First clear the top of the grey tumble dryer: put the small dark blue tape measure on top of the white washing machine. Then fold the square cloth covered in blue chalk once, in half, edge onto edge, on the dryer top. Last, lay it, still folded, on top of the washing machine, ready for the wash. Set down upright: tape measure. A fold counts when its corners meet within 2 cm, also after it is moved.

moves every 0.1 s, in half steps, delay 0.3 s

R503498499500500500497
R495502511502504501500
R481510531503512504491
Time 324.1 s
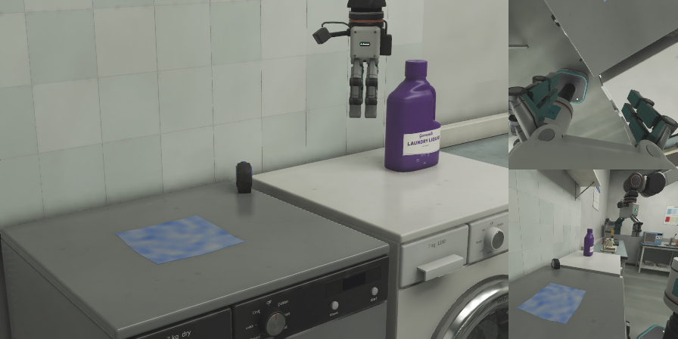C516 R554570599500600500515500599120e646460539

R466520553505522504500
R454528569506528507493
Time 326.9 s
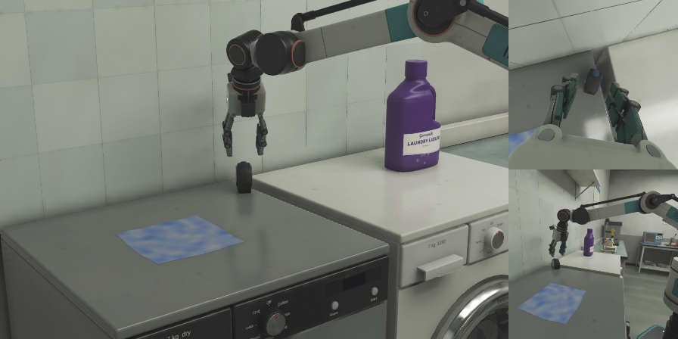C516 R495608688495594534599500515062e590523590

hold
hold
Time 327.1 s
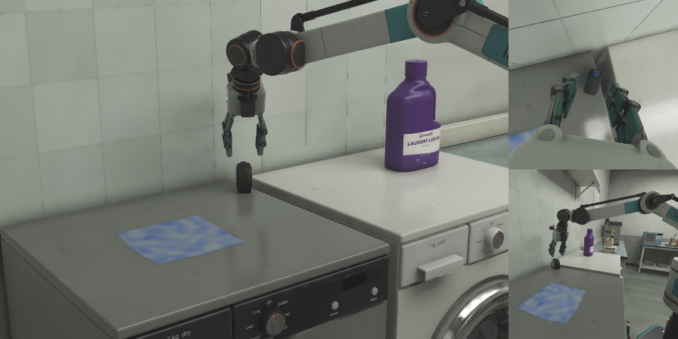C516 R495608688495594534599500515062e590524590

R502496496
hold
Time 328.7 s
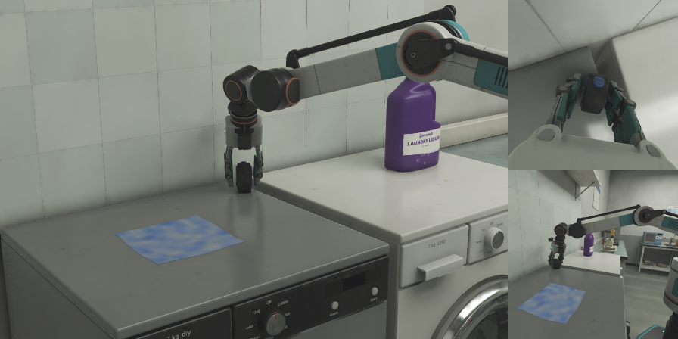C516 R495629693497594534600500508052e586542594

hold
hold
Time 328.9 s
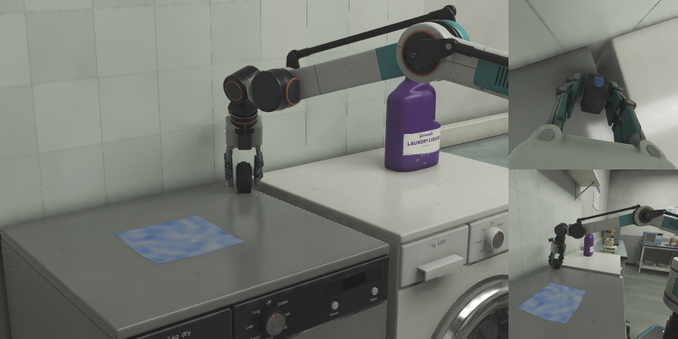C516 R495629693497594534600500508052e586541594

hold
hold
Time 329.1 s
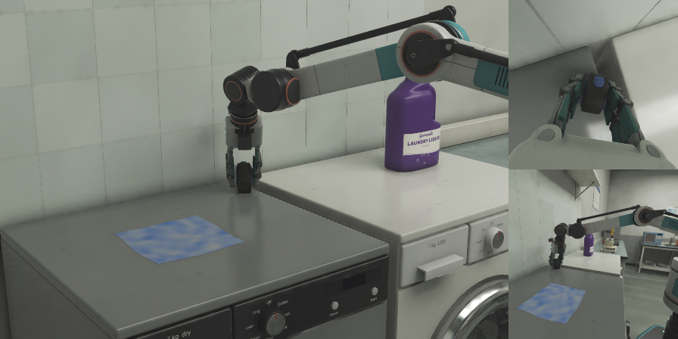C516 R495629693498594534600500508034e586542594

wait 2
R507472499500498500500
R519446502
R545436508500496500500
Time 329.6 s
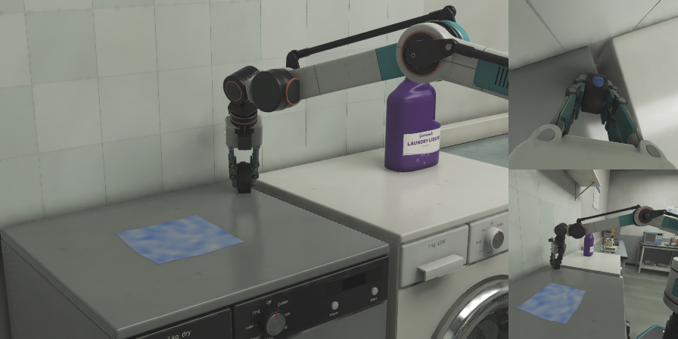C516 R495629693498594534600500508031e586542594

R570440515
R587460521500496500500
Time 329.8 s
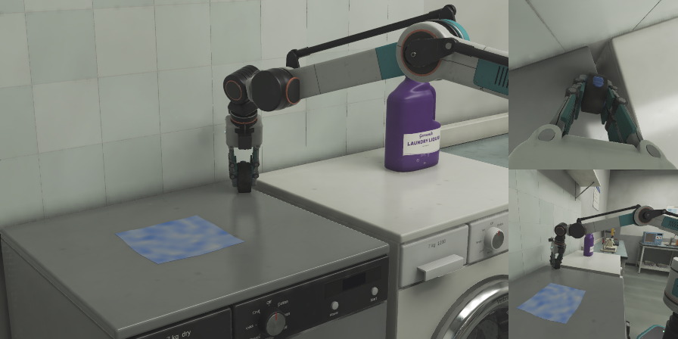C516 R495627693497594534600500509031e586540594

R596484525500496500500
R598494526500496500500
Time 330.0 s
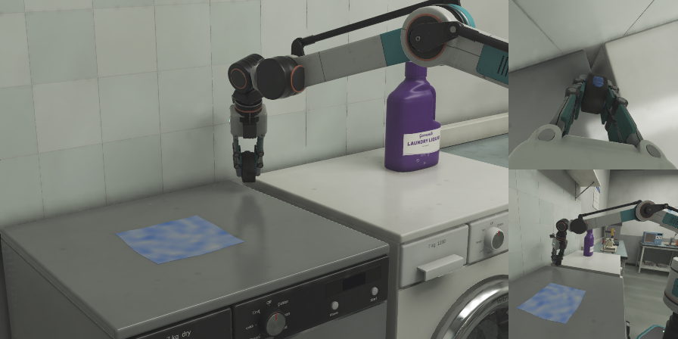C516 R499620694497594534600500510031e589532594

R597498524500496500500
R592514521500496500500
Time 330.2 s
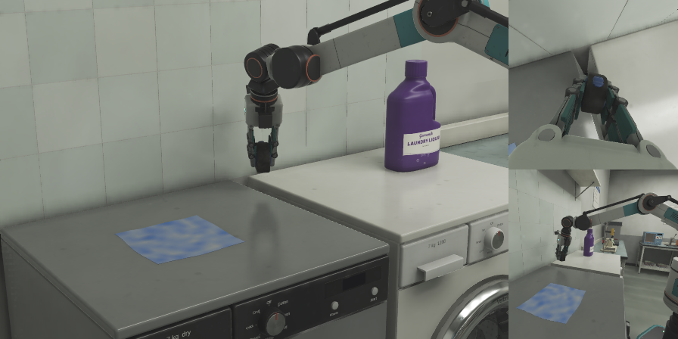C516 R509616696496594534599500511031e594522594

R580532518
R550540512
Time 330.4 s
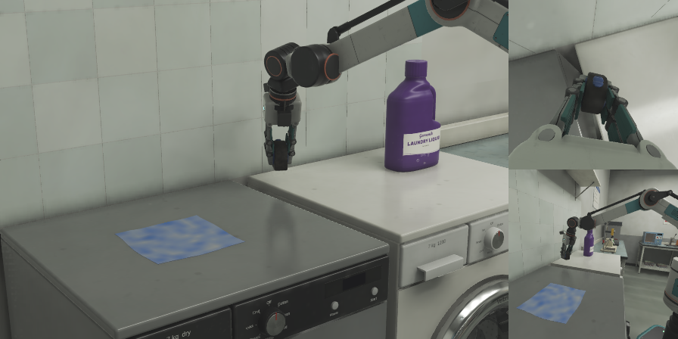C516 R519616700495594534599500513031e600515595

R522538504
R509530500501500498500
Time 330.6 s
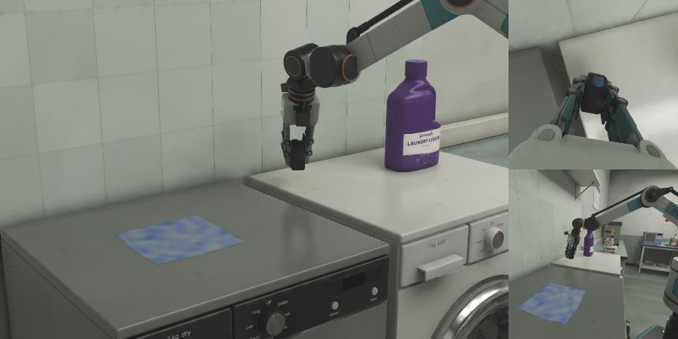C516 R530618702494594534599501515031e604511597

R504520497
R502508496
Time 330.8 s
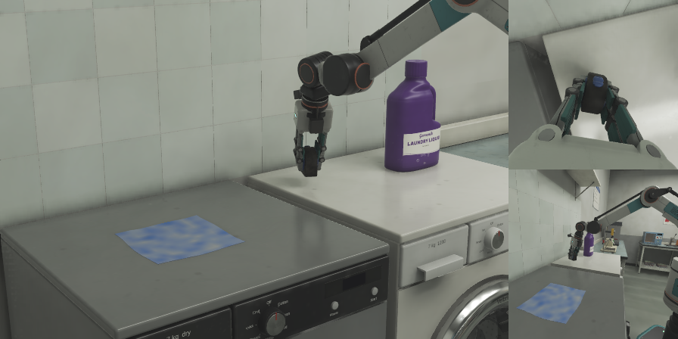C516 R536623704494594534599501515031e606512599

hold
hold
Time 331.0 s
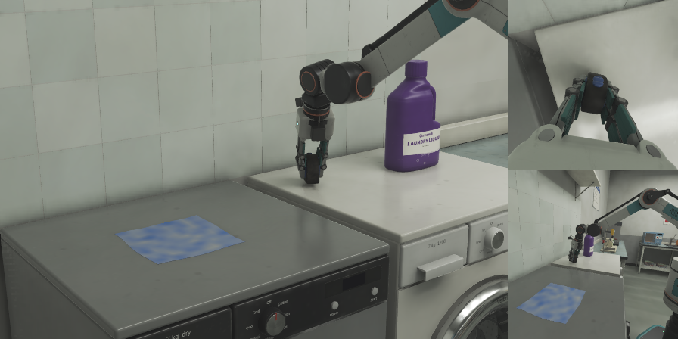C516 R536627704495594534599500515031e606514600

hold
R503498499500500500526
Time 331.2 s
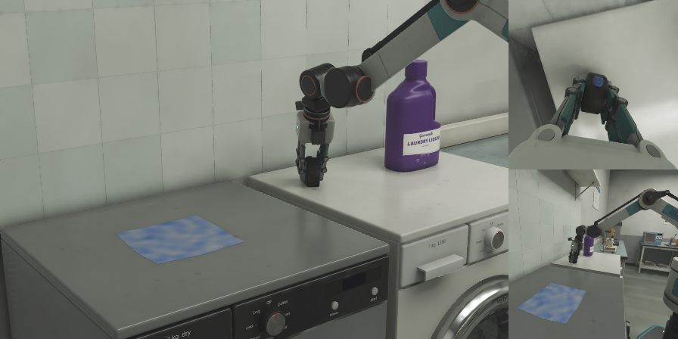C516 R537629704495594534599500515032e606515600

hold
hold
hold
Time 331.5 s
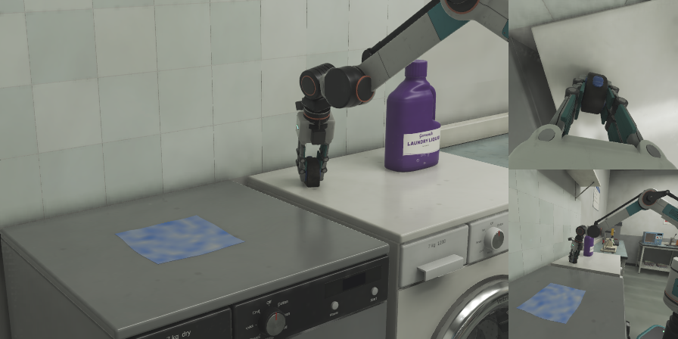C516 R537629704495594534599500515031e606515600

R501496498
hold
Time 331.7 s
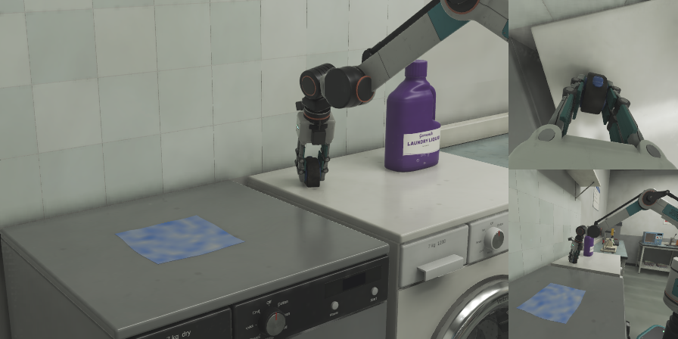C516 R537629704495594534599500515047e606515600

R500480496
R502454490
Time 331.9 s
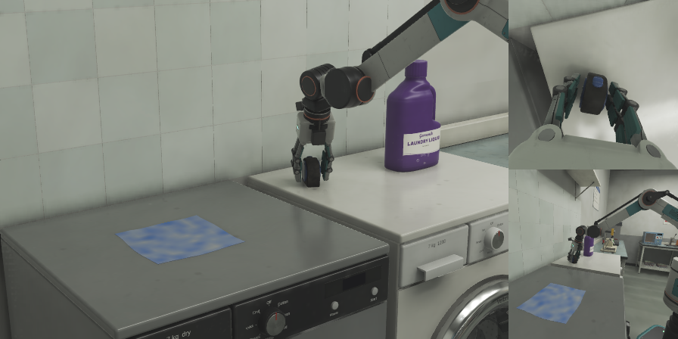C516 R537629704495594534599500515058e606515600

R503426484500500500504
R500406476
R486416458498496499500
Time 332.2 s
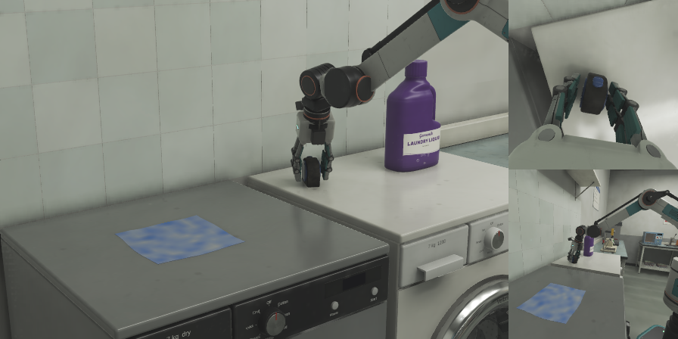C516 R537628704495594534599500515058e606514600

R463448434493490497500
R443482418488486497500
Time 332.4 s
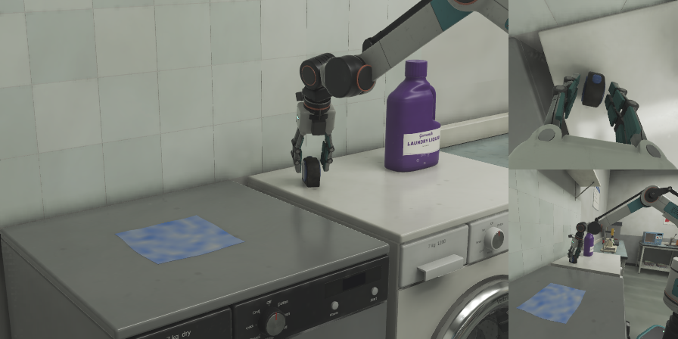C516 R537620703495594534599500515058e607509597

R438502411488484497500
R439510409488484497497
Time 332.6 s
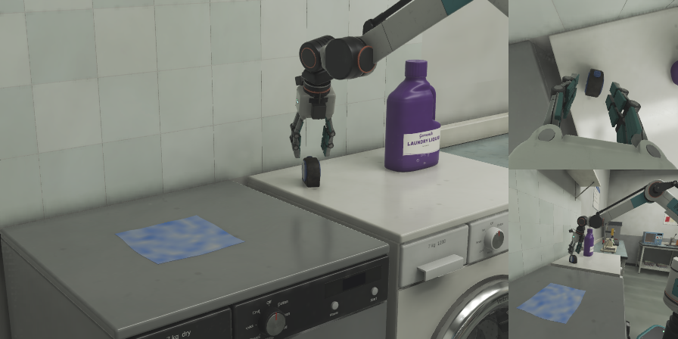C516 R536611698495594533599500516062e609503593

R439510409488484497500
R439510409488486497500
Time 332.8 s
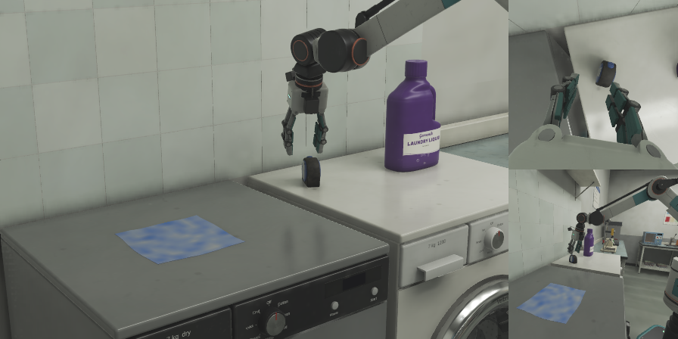C516 R529609690495596529598499521062e607501590

R439510409488486497500
R439510409488484497500
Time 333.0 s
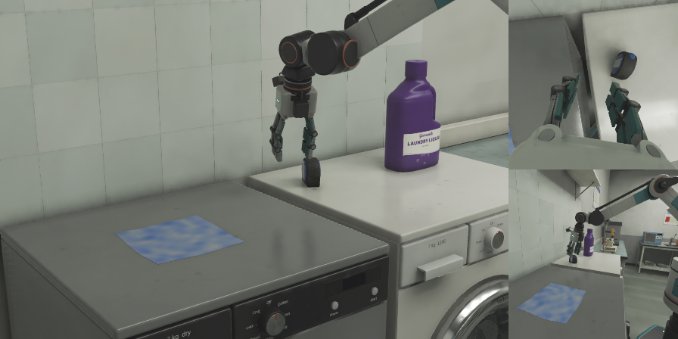C516 R522610680494597524596499528062e604501587

R438510411488484497500
R438510411486484496500
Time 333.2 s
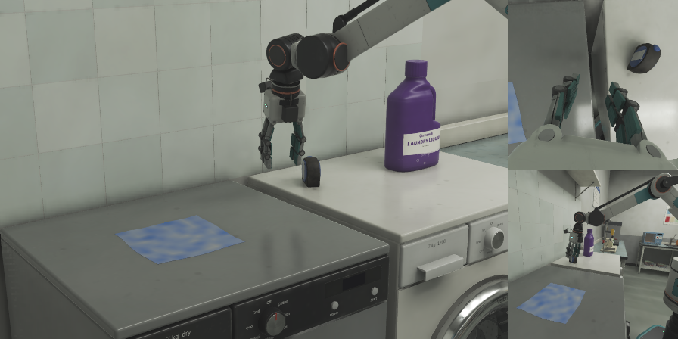C516 R515612670494598520594499533059e600502584

R439510409486484496500
R439510409488486497497
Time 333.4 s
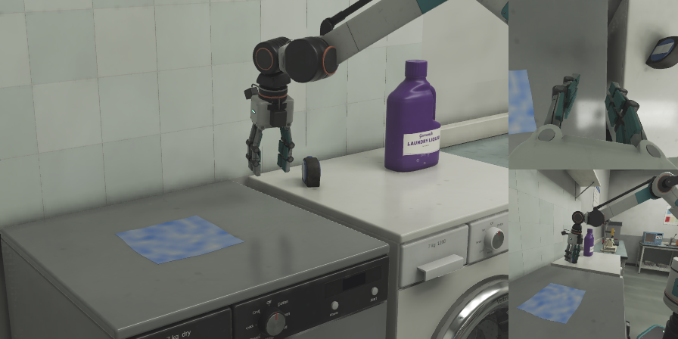C516 R508613660495599516592499539059e597503581

R438510411488486497500
R447510420490486498500
